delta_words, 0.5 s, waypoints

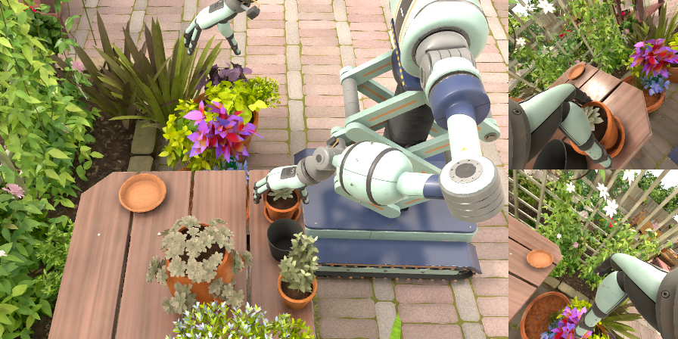R -100 821 1010, 0 100 0, -100 0 4, 96, tips 15 -12 123, 21 106 124, 4 106 125, -13 107 122. L 73 1063 736, 1 100 0, 98 -1 -22, 96, tips 15 13 123, 21 -105 125, 4 -106 125, -13 -107 122. Camera 1738, 0 79 61, 100 0 0

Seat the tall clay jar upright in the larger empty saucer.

L left 1 up 86 tipaway 0t500500500i500499500m500500500r500500500
